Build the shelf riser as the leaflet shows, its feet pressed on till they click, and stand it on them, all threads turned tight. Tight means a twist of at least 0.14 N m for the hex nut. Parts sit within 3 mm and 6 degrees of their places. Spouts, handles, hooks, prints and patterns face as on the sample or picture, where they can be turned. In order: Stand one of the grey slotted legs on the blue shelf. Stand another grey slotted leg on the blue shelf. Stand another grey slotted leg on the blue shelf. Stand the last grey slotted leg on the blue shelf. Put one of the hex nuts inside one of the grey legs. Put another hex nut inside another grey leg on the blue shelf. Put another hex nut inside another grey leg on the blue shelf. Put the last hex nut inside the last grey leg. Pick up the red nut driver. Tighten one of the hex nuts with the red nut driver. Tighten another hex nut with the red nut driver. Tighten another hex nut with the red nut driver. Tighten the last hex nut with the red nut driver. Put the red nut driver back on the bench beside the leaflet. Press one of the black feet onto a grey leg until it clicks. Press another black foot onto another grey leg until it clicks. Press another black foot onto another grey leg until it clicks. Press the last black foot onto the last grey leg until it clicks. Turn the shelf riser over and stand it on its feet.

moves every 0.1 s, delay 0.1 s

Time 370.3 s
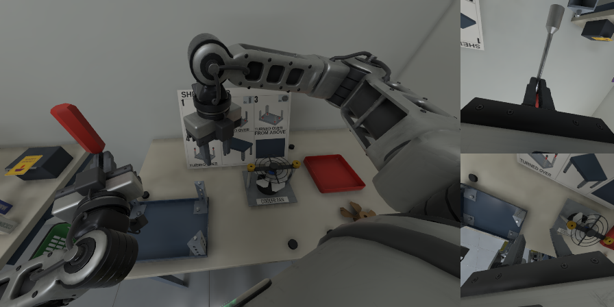C546 R498572321499600500580500560050e566531329 L430556313450510586414502450007e393571237 E474546

R533500516500511499500 L503482538490500490500e514489535
R523500511500508499500 L503490540489500488500e517490533
R512500506500504500500 L503497540488499487500e518491531
R504500502 L504501537488498487500
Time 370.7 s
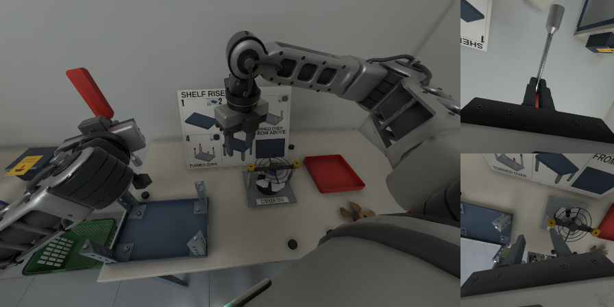C546 R507572325500600500586500551050e578531325 L432552331453534582415508448007e401566252 E474546

R501500501 L506505533489497487500
L507510528490495487500
R500500500 L508515520490494487500
L509519513490493487500
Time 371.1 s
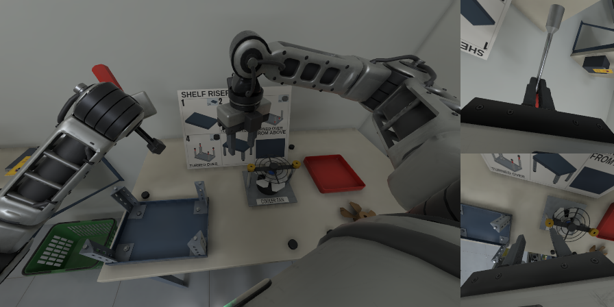C546 R507572325500600500586500551050e578531325 L435557342456556571422516439007e411564263 E474546

L510521506491492488500
L510522501492491488500
L509520499492490487500
L508519498493490487500
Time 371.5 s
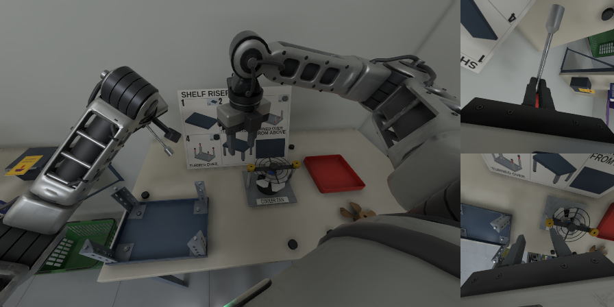C546 R507572325500600500586500551050e578531325 L439565343459571558434521428007e421566267 E474546

L507517497493489488500
L506516496493489489500
L507515497494489489500e511501504
L506515497495488488500
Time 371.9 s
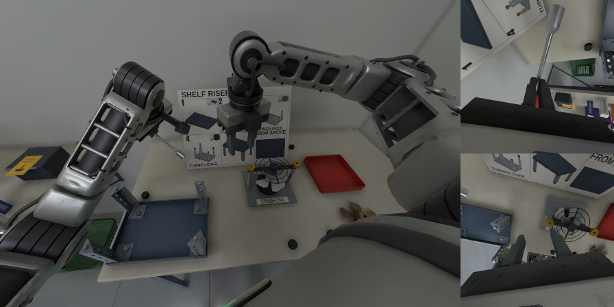C546 R507572325500600500586500551050e578531325 L442573341466584542454524415007e427567269 E474546

L505514497495488488500e509501502
L506515496495488489500e504498502
L506516497496487489500e501498501
L506516497496487489500e504502500
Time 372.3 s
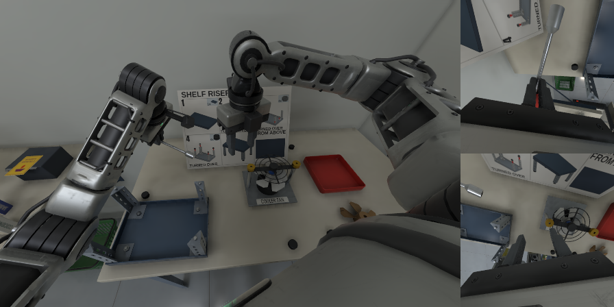C546 R507572325500600500586500551050e578531325 L445581340475592530476524406007e429568269 E474546

L507517497496487489500e508505499
L507518497497487489500e509507498
L506521498497487489500e509509496
L507525497497487489500e509512495
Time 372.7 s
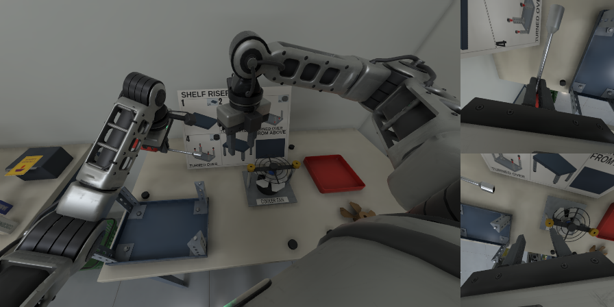C546 R507572325500600500586500551050e578531325 L448590339486597520499520402007e433571268 E474546

L507530497498488491500e508514492
L506537498499491493500e507517489
L505542498499494495500e505516488
L504544499
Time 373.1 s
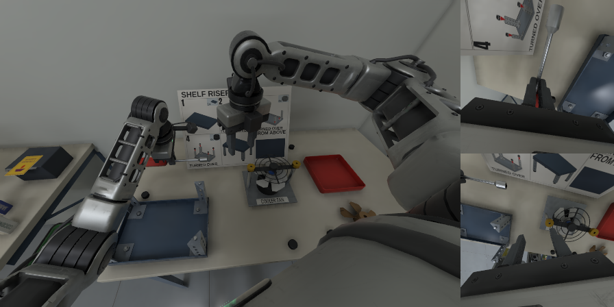C546 R507572325500600500586500551050e578531325 L450604338493598517513517402007e436577264 E474546

L502540500
L501533500
L500523501
L499515502
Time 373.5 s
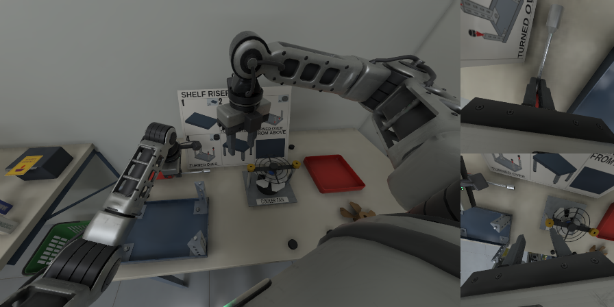C546 R507572325500600500586500551050e578531325 L451620338493598517513517402007e438582260 E474546

L500509502
L500505501
hold
hold
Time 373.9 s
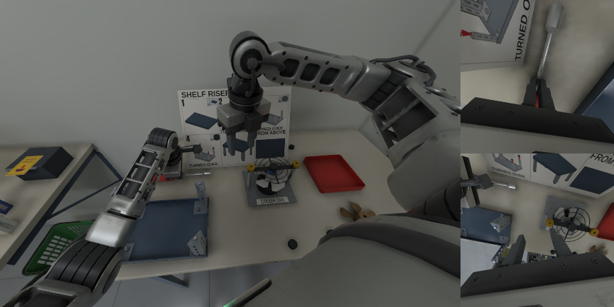C546 R507572325500600500586500551050e578531325 L451622339494598517513518402007e438582260 E474546

L500503500499499500517
hold
L500501500500500500500
hold
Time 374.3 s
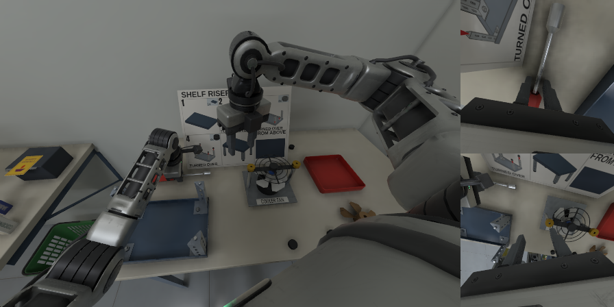C546 R507572325500600500586500551050e578531325 L451623338494598516514517402024e438582260 E474546

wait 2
L500499500
L500496499
L500491499
L500484499
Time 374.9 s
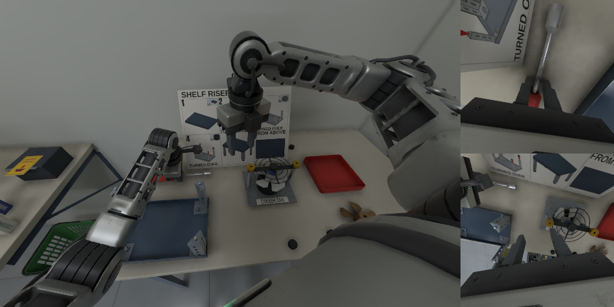C546 R507572325500600500586500551050e578531325 L451621338494598516514517402024e438582260 E474546

L499478500499499501500
L496473505498497502500
L490469510496496504509
L481469512493494506500
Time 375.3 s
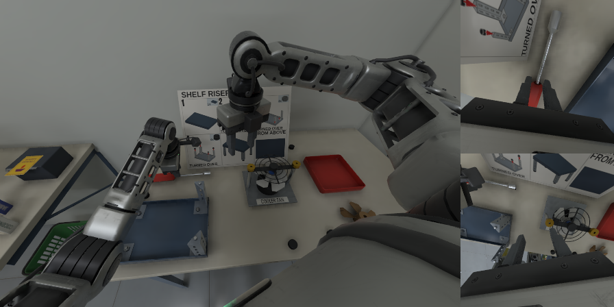C546 R507572325500600500586500551050e578531325 L449611340491599514516515403027e438576266 E474546

L472473509492491508500
L467482497492491509500
L465492485493491508500
L470502478494492507500e482505493
